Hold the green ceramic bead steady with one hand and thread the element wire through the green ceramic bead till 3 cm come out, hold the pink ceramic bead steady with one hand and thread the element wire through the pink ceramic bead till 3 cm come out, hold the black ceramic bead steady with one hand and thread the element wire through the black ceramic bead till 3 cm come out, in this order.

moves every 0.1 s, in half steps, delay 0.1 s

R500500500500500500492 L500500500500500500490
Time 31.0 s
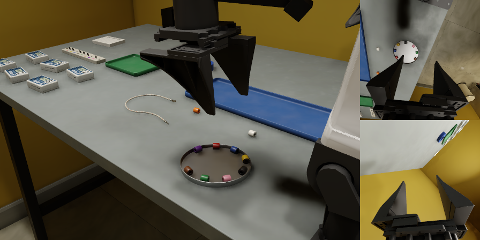C526 R606557489429539559430447451075 L512548365501600499434500424075

R473486487496486496500 L481498517502496508500
R431466467492464490491 L448494542505492520484
R394452444489446484500 L422490563509488532500
R377450431489438480494 L415488575511484536491
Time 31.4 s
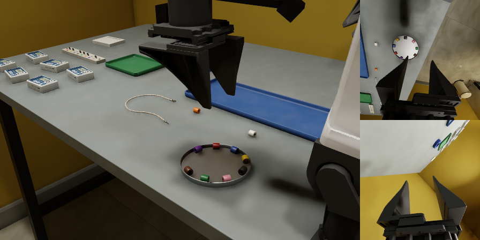C526 R599554486424544548435448445060 L507548369494600501437497423055

R375464417491440478500 L417484579513484535500
R374478407495442478495 L417480583515482533490
R382492397497446478500 L419478585519482533500
R391504388499450478495 L423474587521482533490
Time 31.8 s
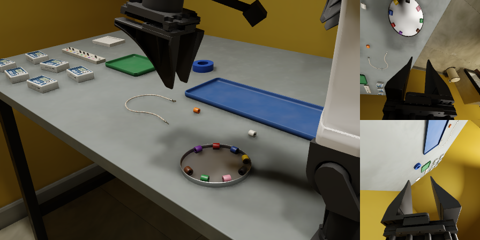C526 R578548472418554518452452426049 L493545382473596507446492416036

R401510382501454482500 L427472589521484531500
R411514377503456484496 L432468593523484529491
R419520373505458484500 L439468588523484527500
R427524367505460486497 L447468582523484525500
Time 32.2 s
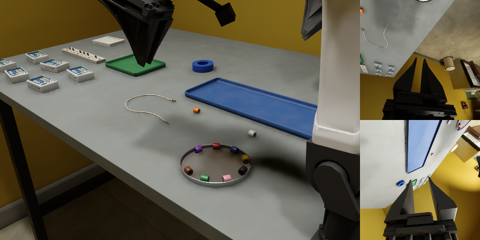C526 R561550452423563496469457415040 L481541398455588516456494410017

R427526365506466488500 L459474566519486519500
R427526371506474488500 L470480547515490513500
R419522379506484490500 L481488527
R411518387504494494496 L491494514504498504500
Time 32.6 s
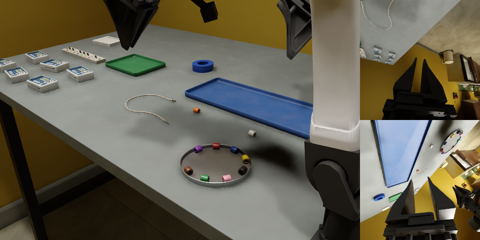C526 R548554429430569484483462409037 L474537408445581521464499407017

R406520392502500496500
R404526394500504496500
R408534392500504498500
R415542387500504498497
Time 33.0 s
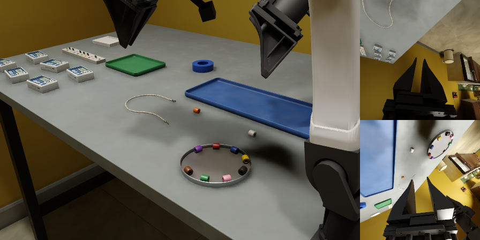C526 R531556411431570484483463409033 L474536408444580522464500407017

R425550385502504498500
R433556385502504500500
R442560390500506500500
R450564398500506500500
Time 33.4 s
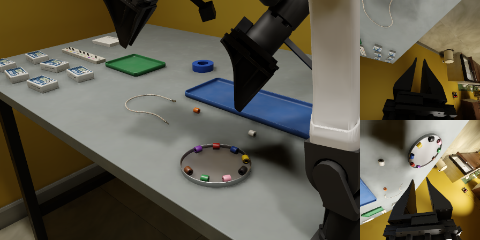C526 R518564392430570487481463409030 L474536408444580522464500407017

R456562412500508498500
R463558427
R472546445502506498500
R483532463
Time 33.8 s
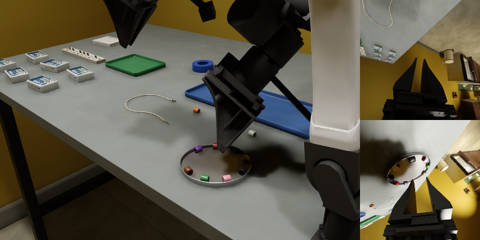C526 R510573377429570489477463410030 L474536408444580522464500407017

R491520476
R496512488500502500500
hold
hold
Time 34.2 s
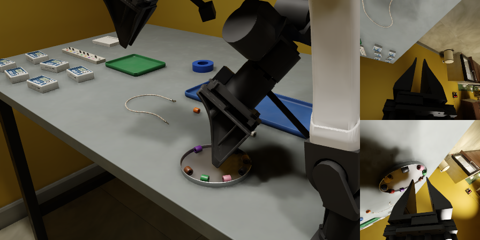C526 R508576374429570491475463410030 L474536408444580522464500407017

R498506494
R487508486498502504500
R477512481498504506500
R475516479496504506500
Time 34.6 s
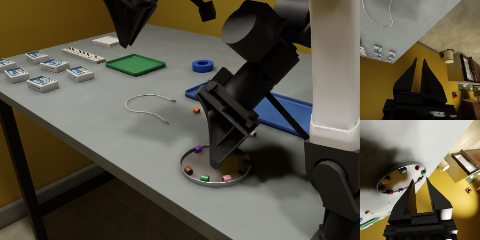C526 R507576373429569491475462411030 L474536408444580522464500407017

R477518481498504506500
R486524491
R492528494
R496526496500500500500
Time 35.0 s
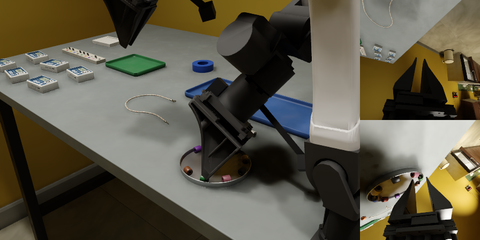C526 R504579370426567491475461412030 L474536408444580522464500407017

R500528498
hold
R504528500502500496497
hold
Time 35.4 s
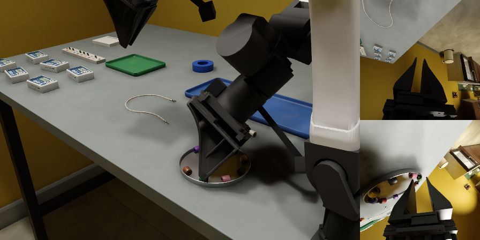C526 R503579370425566491475460412030 L474536408444580522464500407017

R504530500504500496497
R504530500
R504528502502500496497
hold
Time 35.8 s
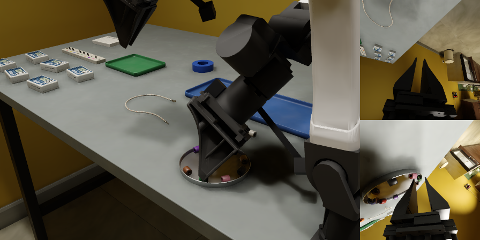C526 R503579370425566491475460412021 L474536408444580522464500407017

R508528498502498494497
R510528500
R510526498504500494497
R508526504504500494500
